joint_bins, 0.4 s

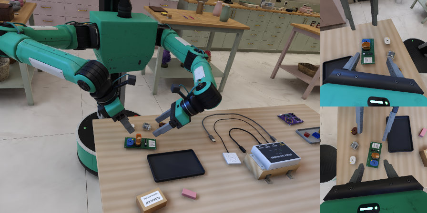R joints 108 48 -105 85 -57 66 -55, 686 -235 98, 13 50 -85, 99 -11 9, 58. L joints 90 -5 -81 31 -54 90 -90, 710 -126 78, -35 -59 -73, -81 58 -8, 79. Torso joints 441. Camera 1215 -489 566, -69 48 -54, 49 86 14

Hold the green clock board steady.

130 130 117 139 123 97 181 123 119 124 135 119 136 115 144 176 128
